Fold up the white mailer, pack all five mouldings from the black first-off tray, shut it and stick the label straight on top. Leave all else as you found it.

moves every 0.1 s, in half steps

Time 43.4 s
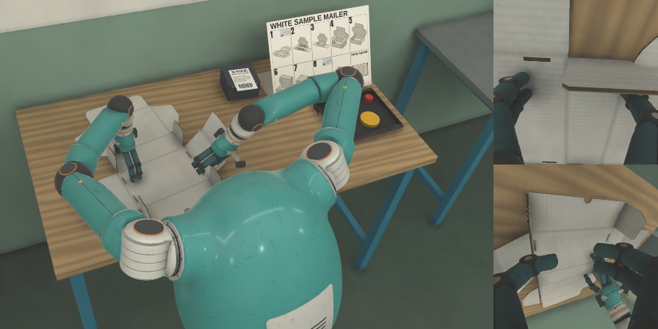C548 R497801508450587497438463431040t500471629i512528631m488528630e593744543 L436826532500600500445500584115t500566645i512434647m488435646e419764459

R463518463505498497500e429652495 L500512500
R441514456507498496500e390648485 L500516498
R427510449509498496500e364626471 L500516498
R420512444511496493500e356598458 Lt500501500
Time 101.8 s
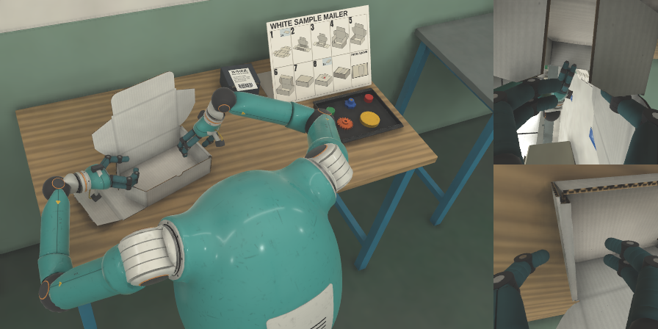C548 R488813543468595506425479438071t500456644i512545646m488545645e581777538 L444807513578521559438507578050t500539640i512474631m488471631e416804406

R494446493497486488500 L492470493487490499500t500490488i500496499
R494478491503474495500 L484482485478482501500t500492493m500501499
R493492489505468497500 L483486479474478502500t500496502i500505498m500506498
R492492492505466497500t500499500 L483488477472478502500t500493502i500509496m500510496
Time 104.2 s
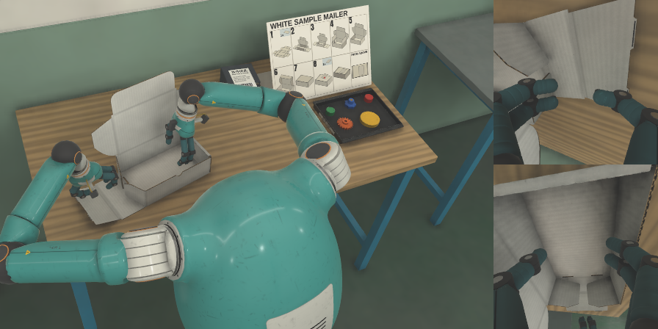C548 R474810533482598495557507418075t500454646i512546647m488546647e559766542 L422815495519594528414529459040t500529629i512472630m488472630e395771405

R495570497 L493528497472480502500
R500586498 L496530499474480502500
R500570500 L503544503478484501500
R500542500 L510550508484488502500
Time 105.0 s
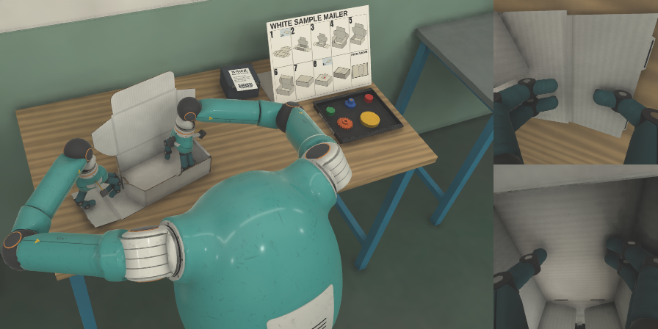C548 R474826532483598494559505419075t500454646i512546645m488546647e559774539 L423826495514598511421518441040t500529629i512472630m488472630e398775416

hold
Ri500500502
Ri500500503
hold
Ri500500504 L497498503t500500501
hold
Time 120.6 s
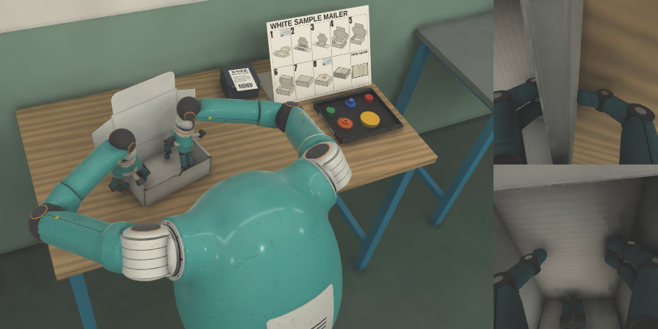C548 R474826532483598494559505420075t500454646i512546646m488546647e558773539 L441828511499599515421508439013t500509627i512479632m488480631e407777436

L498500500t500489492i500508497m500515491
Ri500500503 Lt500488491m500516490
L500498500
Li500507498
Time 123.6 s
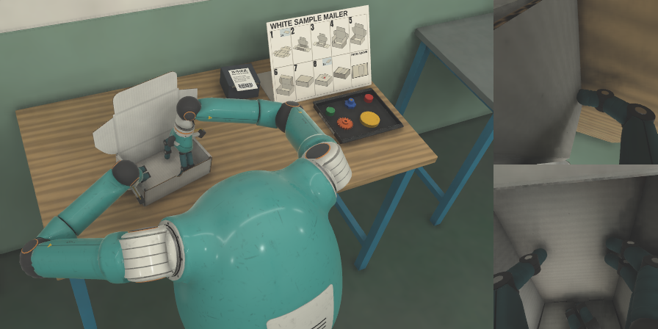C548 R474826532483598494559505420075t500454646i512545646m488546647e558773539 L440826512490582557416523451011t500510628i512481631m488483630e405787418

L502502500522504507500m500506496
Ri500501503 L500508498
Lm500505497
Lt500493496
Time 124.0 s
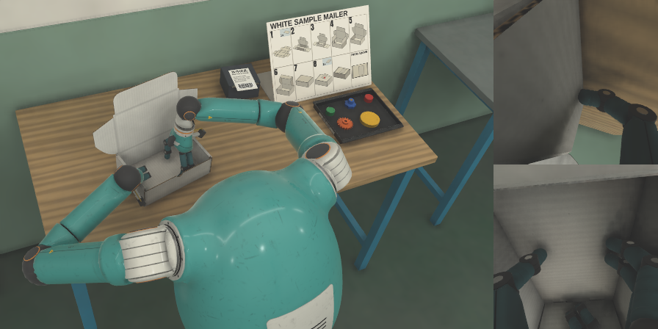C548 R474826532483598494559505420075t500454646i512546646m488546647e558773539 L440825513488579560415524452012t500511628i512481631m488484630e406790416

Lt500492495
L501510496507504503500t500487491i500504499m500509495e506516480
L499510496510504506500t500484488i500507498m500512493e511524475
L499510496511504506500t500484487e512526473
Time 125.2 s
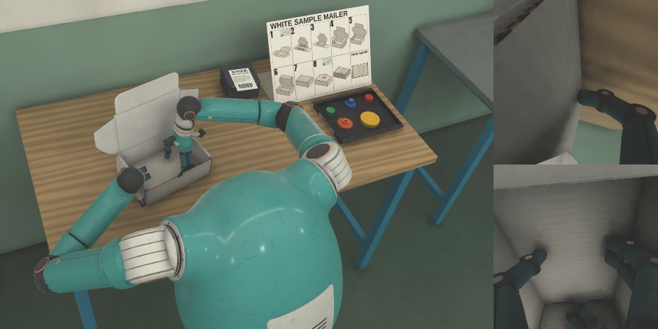C548 R474825532483598494559505420075t500454646i512546647m488546647e558773539 L440825513484577562415521452008t500510628i512484632m488486629e412798414

L500520498510506500500t500485487i500499501m500509494
Rt500499500 L500520498508508498500t500487489i500498501m500507495
L501522496t500489491m500506496
L501522496510506500500t500490492i500498500m500505496
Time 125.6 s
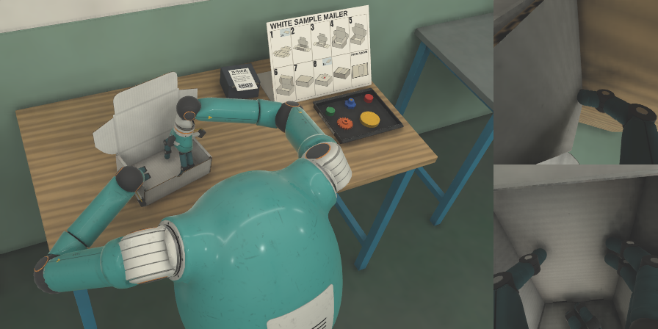C548 R474826532483598494559505420075t500453646i512546647m488546647e558773539 L440825513485578561415522451009t500510628i512483632m488486629e412797414

L501524496t500493497i500504495m500504498
L501524496i500504495m500503498
L501524496t500493497i500502497m500503499
hold
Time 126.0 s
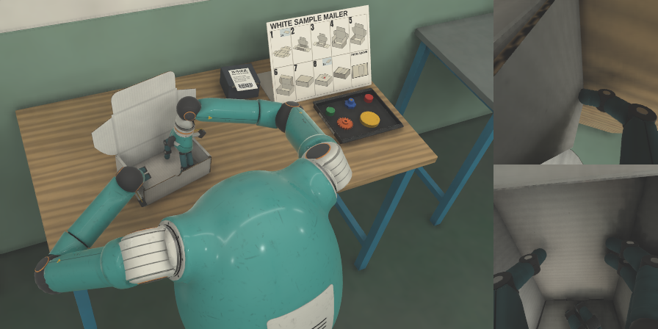C548 R474826532483598494559505420075t500453646i512545647m488546647e558773539 L440826513486578561416523451010t500512629i512485629m488486630e412798414

Lt500493497
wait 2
L499522494510504506500t500490495i500502499m500505497
Ri500502502 L496522493508502508500t500490494i500503499
L496524493506500509500
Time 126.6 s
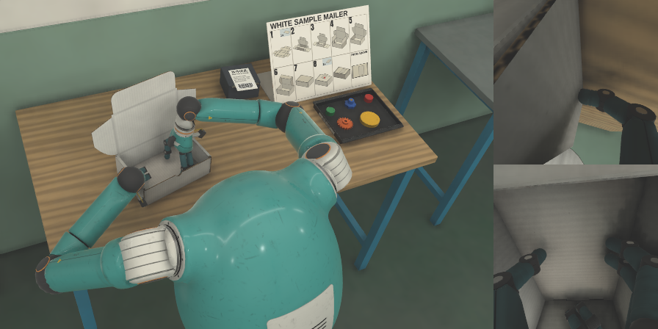C548 R474826532483598494559505420075t500453646i512545647m488546647e558773539 L440826513484578560416521450008t500511629i512485628m488486630e412798415

L496524493507500511500
L496524493508500510500
Ri500502501 L496524493508500508500e499506478
L496524493e495502479
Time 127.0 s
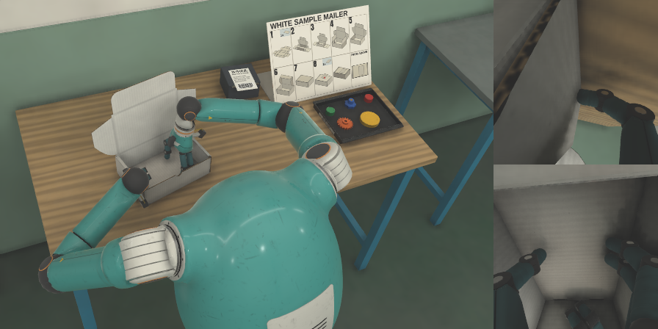C548 R474826532483598494559505420075t500453646i512545647m488546647e558773539 L440826513478577560416517448007t500510628i512486628m488486630e413799416

Le497504476
Ri500502502
hold
hold
L499524494507504505500e473474488
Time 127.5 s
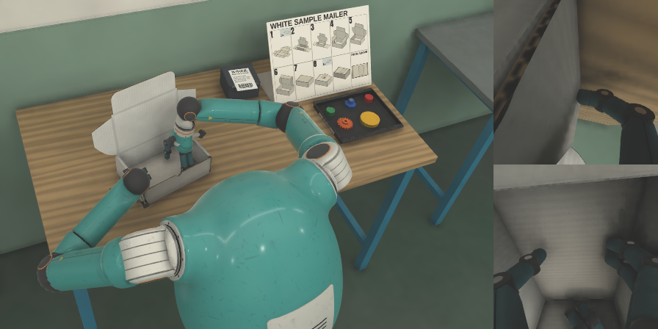C548 R474826532483598494559505419075t500453646i512545646m488546647e558773539 L440826513477576561416516448007t500509628i512486628m488486629e413798416

L498524492t500494497i500500499m500504498e452444496
L496524493507506505500e460450495
L494524493i500499500m500503498e475470487
Le486488483
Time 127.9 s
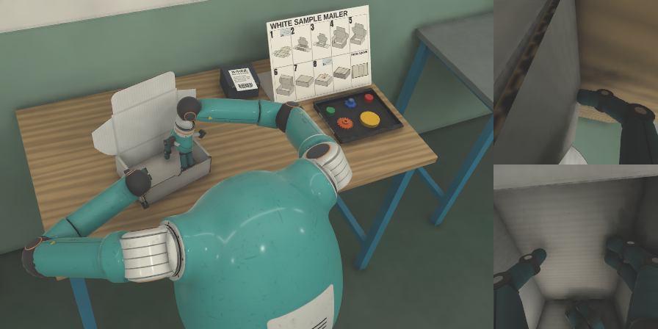C548 R474826532483598494559505419075t500453646i512545646m488546647e558773539 L440826513476575562416515448007t500509628i512485628m488486629e405787420

Lt500495497
hold
hold
L492524492505502503500t500494497i500501500
Ri500503503 L492524490503500505500
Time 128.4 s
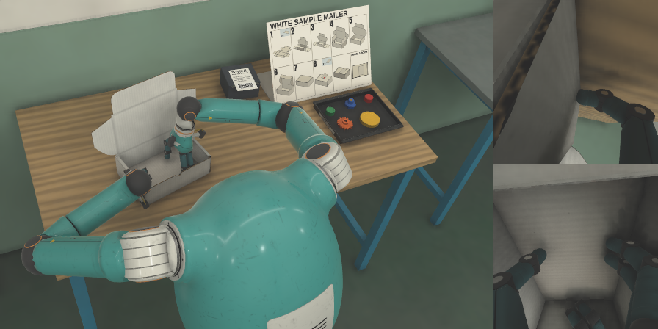C548 R474826532483598494559505419075t500453646i512545646m488546647e558773539 L440826513475575561416514448007t500509628i512484628m488485629e405786420

L491526488501498506500t500493497i500502500m500505498
L491526486501498506500
L489526488501500506500
L489526488501500504500
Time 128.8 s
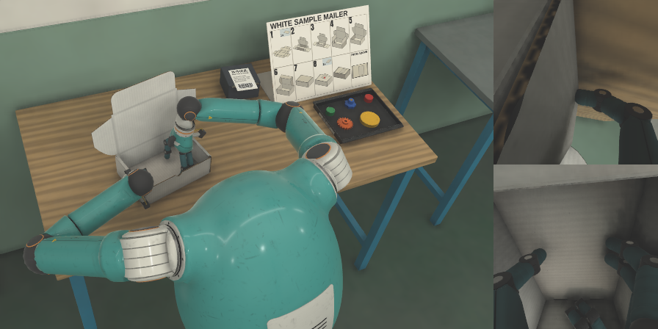C548 R474826532483598494559505419075t500453646i512545647m488546647e558773539 L439826512472575560417512446006t500507628i512484629m488484630e406787421

L489526488501500504500
hold
Ri500503501
Li500503499
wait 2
Lt500497497m500505498
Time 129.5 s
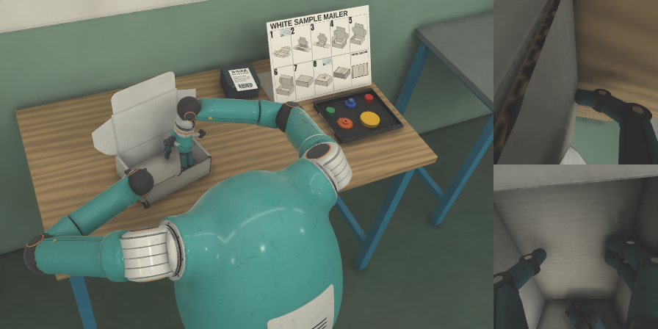C548 R474826532483598494559505419075t500453646i512546646m488546647e558773539 L439826512472575560417512446006t500507628i512484629m488484630e406787421

Lt500499500i500501500m500502500
Lt500501500i500499500m500499500
Lt500502500i500498500m500498500
Lt500503500i500498500
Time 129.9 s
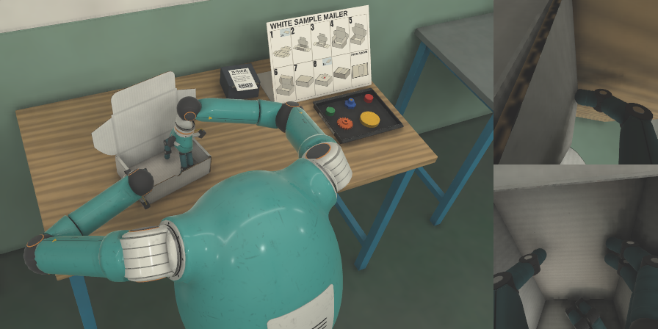C548 R474826532483598494559505419075t500453646i512546646m488546647e558773539 L439827512472576559417512445009t500508628i512482629m488482630e406787421

Lt500502500
hold
hold
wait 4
L492526490
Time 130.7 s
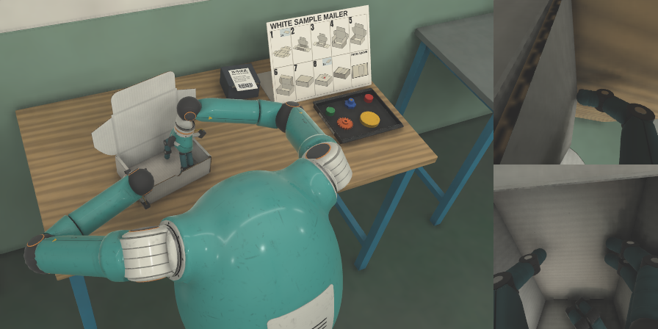C548 R474826532483598494559505419075t500453646i512546646m488546647e558773539 L439827512472576558417512445012t500510628i512481629m488481630e406787422

L492528490
L490528490503502503500
L489528488
hold
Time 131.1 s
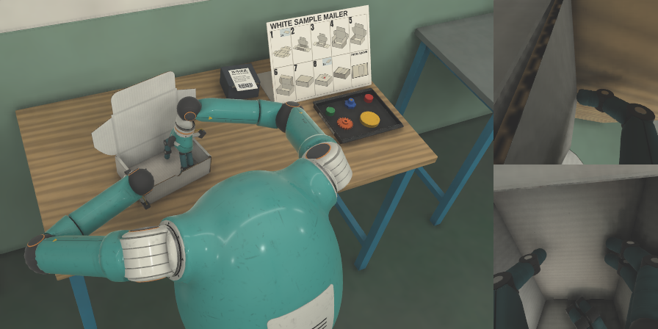C548 R474826532483598494559505419075t500453646i512546646m488546647e558773539 L439827512472576558418511445012t500510628i512481629m488481630e406787422

L490528490m500501499
hold
hold
L492528492506506501500
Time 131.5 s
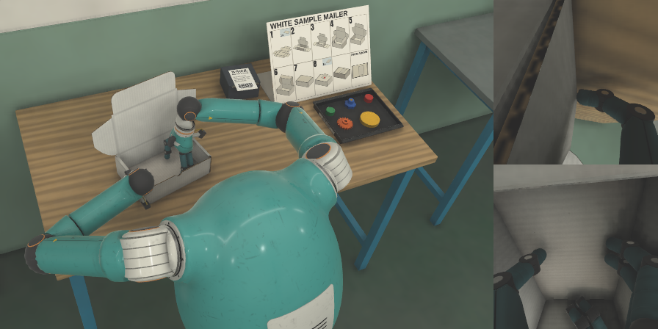C548 R474826532483598494559505419075t500453646i512546646m488546647e558773539 L439828512472577558418512445011t500510628i512481629m488482630e406788422

Ri500503502 L492528493510510500500
L493526495512510499500
L492526493512510499500i500500499m500502500
L490528494m500503501
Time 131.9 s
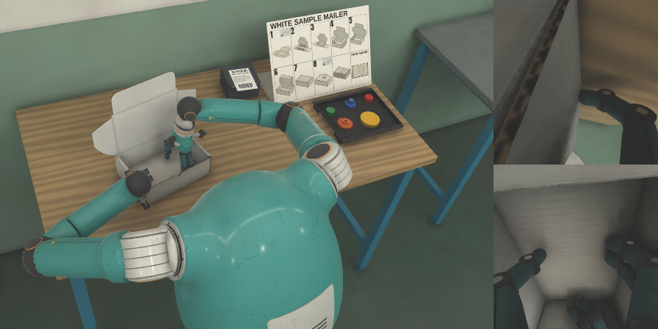C548 R474826532483598494559505419075t500453646i512546646m488546647e558773539 L440827513477575562416516448013t500512628i512481628m488483629e405787420

hold
Lt500497499
hold
Li500499501
Lt500496499
Lt500502500i500495501m500496500
L490528492507504503500t500507500i500494501
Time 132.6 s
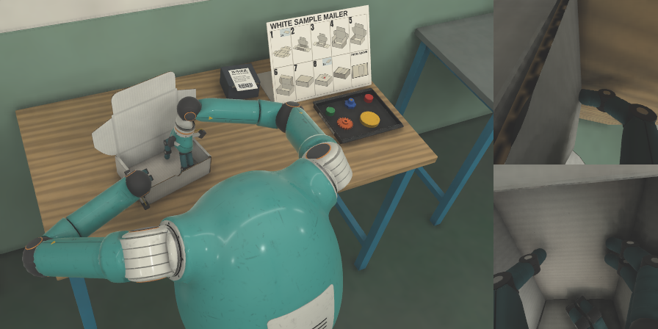C548 R474826532483598494559505419075t500453646i512545646m488546647e558773539 L440827513476575561416516448014t500512628i512479629m488483630e405787420

L490528492505504503500t500510501i500493502m500496500
L490528492
L490530492t500504501i500499501
hold
Li500502500
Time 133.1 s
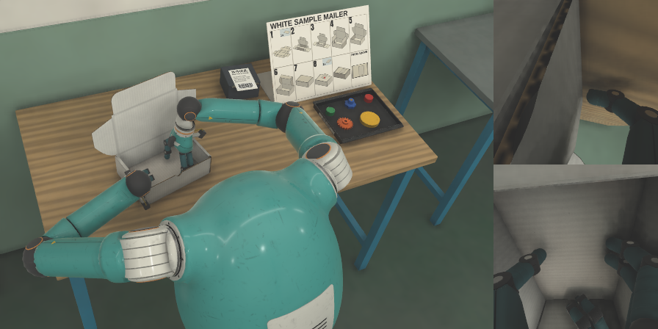C548 R474826532483598494559505419075t500453646i512545646m488546647e558773539 L441828513477576561416516449027t500521629i512474631m488481630e406788420

Li500503500
Li500505500
hold
Li500503500
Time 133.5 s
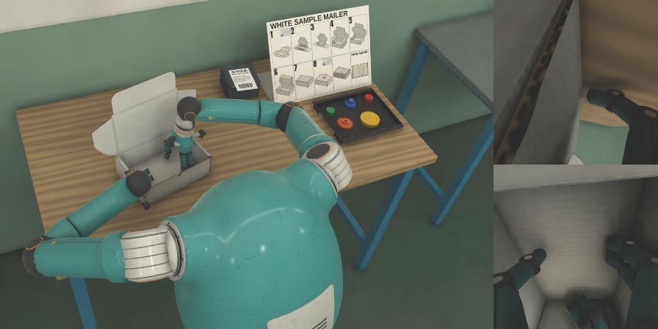C548 R474826532483598494559505419075t500453646i512545646m488546647e558773539 L441828513477576561416516449024t500521629i512479631m488481630e406788420

hold
hold
L492518493504504501500
Ri500504502 L495508495503504497500
L496498499501504494500e500508484
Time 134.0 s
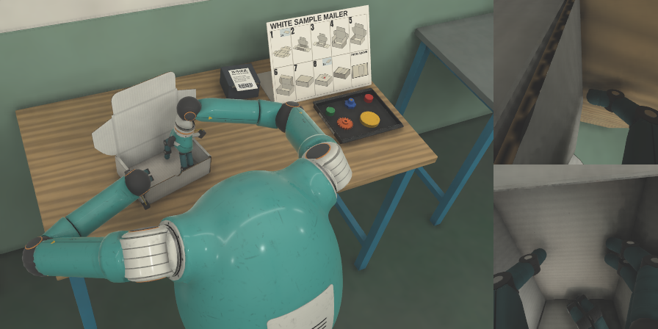C548 R474826532483598494559505419076t500453646i512546646m488546647e558773539 L441828513479577560416517449024t500521629i512480630m488481630e405787420

L498488500496504491500
Ri500503502 L498486502491504488500e503504497
L500488502487502487500e509510502
L502496500490502492500e509510502
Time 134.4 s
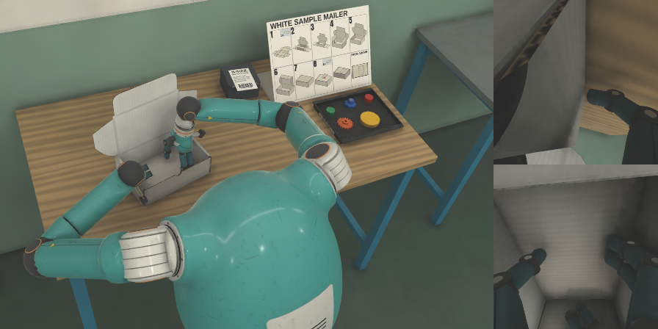C548 R474826532483598494559505420076t500453646i512546647m488546647e558773539 L441824513486582555417521449024t500521629i512480630m488481630e406789420

hold
Ri500502502
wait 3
Ri500502502
L498506500
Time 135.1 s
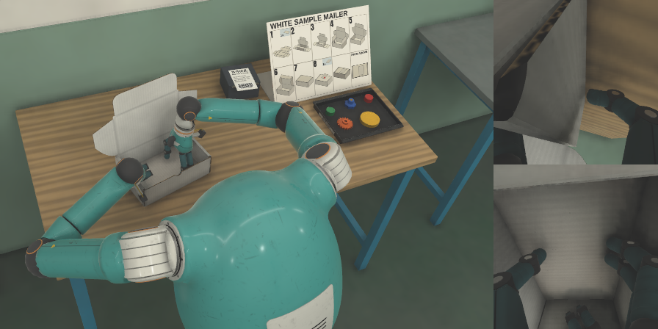C548 R474826532483598494559505420076t500453646i512546647m488546647e558773539 L441824513487583554416520449024t500521629i512480630m488481630e407789420

hold
hold
L500502502
Ri500502502
L500500502497500497500t500509500i500491500m500491500
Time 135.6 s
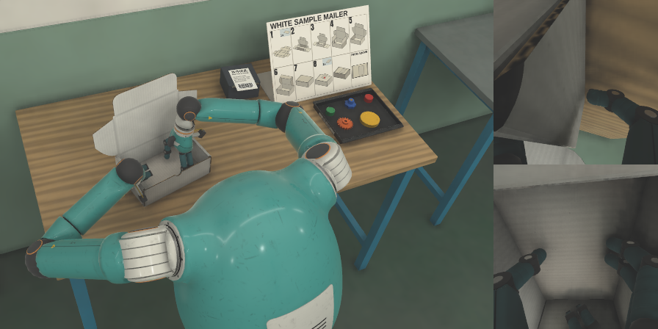C548 R474826532483598494559505420076t500453646i512546647m488546647e558773539 L441825513487583554416520449024t500521629i512480630m488481630e407789420

Ri500501502 L500496502490500490500t500515504i500483507m500482507
L500492502485500487500t500518512i500477516m500476516
L500492502483500487500t500518515
L498484502480500486500
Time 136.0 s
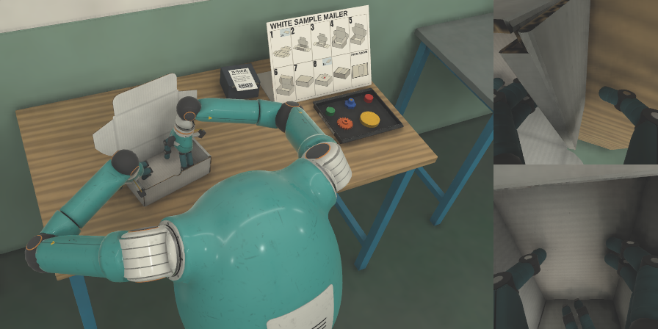C548 R474826532483598494559505420076t500453646i512546647m488546647e558773539 L442823512494589546418522447066t500540640i512457644m488457644e406787423

L499474504480500484500i500497502
R505518503503498503500 L501454504479498486500m500499501
R508512507503494503500 L503430503479498490500
R508488510505494503500 L505418497481506496500
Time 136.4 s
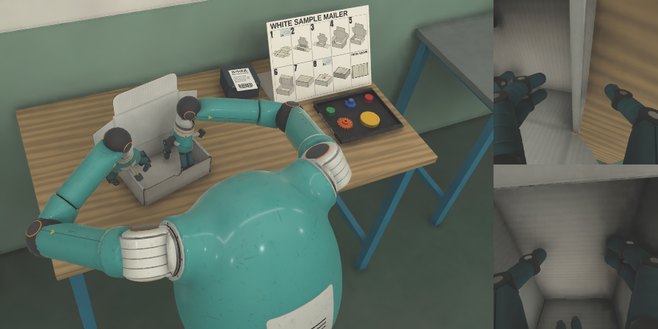C548 R474826533483598493561505421076t500453646i512546647m488546647e559773539 L442813512503595532421522443075t500546646i512455646m488454647e406780431

R508450508i500501501 L506424480482516502500
R502424502503498503500i500499499 L504436472487520505500
R500430498 L502454473491518504500e486456511
R500444498 L503466479491514504500e483450506
